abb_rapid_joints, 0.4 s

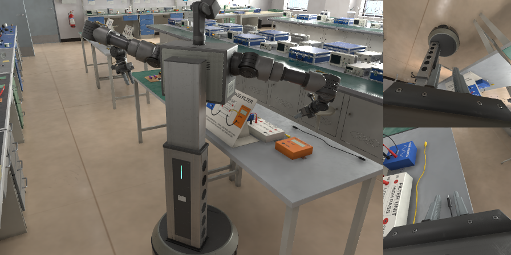R joints 40 76 -66 84 -31 28 -134, 500 -486 87, 44 60 -66, 81 -59 0, 30. L joints 42 119 -58 122 -70 38 -4, 178 531 272, -11 -43 -90, 97 -26 1, 30. Torso joints 815. Base. Camera -1416 -629 838, 83 38 -42, 41 -91 -1
T_ROB_R: MoveAbsJ [40.1,75.8,-66.4,83.7,-30.6,28.3,-134.0], vmax, fine, tool0;
T_ROB_R: g_MoveTo 29.8;
T_ROB_L: MoveAbsJ [42.3,118.7,-57.5,122.2,-70.3,38.0,-3.7], vmax, fine, tool0;
T_ROB_L: g_MoveTo 29.6;
Set_torso [815.3];
Set_base [0.0,0.0,0.0];

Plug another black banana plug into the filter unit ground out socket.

T_ROB_R: MoveAbsJ [40.0,73.7,-67.3,80.6,-31.0,29.3,-136.1], vmax, fine, tool0;
T_ROB_L: MoveAbsJ [42.3,118.6,-57.4,122.2,-70.3,38.0,-3.6], vmax, fine, tool0;
